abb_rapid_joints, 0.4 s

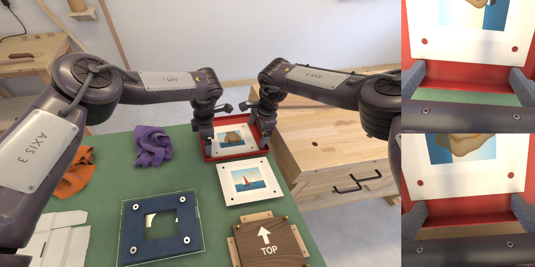R joints 94 17 -125 52 -63 26 -152, 628 -203 20, -1 5 -100, 98 21 0, 110. L joints 96 -3 -126 56 -59 25 -103, 584 0 20, 1 -5 -100, -98 -21 0, 110. Torso joints 715. Base. Head 2 50. Camera 135 2 602, 64 2 -77, 4 -100 0
T_ROB_R: MoveAbsJ [94.2,17.3,-125.3,51.8,-62.6,25.9,-152.5], vmax, fine, tool0;
T_ROB_R: g_MoveTo 110.0;
T_ROB_L: MoveAbsJ [95.8,-2.9,-125.7,56.2,-58.5,24.6,-103.4], vmax, fine, tool0;
T_ROB_L: g_MoveTo 110.0;
Set_torso [715.5];
Set_base [0.0,0.0,0.0];
Set_head [2.1,50.0];

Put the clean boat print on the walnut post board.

T_ROB_R: MoveAbsJ [100.3,22.4,-123.3,60.9,-66.3,24.8,-151.0], vmax, fine, tool0;
T_ROB_L: MoveAbsJ [101.5,0.7,-122.0,64.4,-61.7,24.1,-100.9], vmax, fine, tool0;
Set_base [-0.1,0.0,0.0];
